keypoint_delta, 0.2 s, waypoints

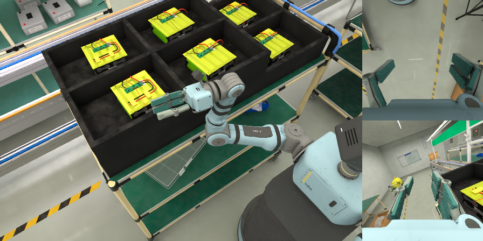R -94 622 467, -92 -3 -38, -37 33 87, 44. L 171 1260 -94, 0 100 0, 54 0 -84, 120. Camera 2032, -5 82 57, 100 6 0

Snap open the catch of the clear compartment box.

R500521500499500500499501500 L500522500
